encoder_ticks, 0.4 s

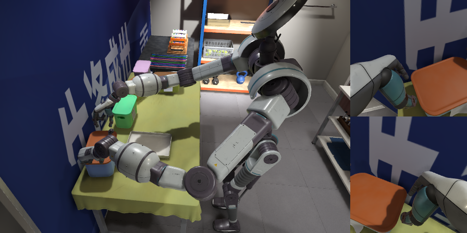R joints 66 17 -52 63 47 -54 30, 905 -4 178, -3 30 -95, 99 16 2, 38, tips 22 18 153, 22 98 154, 8 54 93. L joints 61 43 -53 78 51 -50 43, 862 286 178, 7 -30 -95, -99 -14 -2, 38, tips 22 -18 153, 21 -98 155, 8 -54 93. Torso joints 550. Base. Camera 387 1036 1125, 5 -78 -63, -100 -9 2
2803,2244,1455,2768,2582,1438,2393,38,22,18,153,22,98,154,8,54,93,2746,2538,1442,2932,2632,1484,2534,38,22,-18,153,21,-98,155,8,-54,93,550,0,0,2048

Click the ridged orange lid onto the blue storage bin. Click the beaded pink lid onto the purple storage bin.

2797,2208,1433,2760,2539,1455,2444,38,22,18,153,22,98,154,8,54,93,2747,2489,1431,2921,2578,1477,2570,37,22,-18,153,21,-98,155,8,-54,93,550,0,0,2048
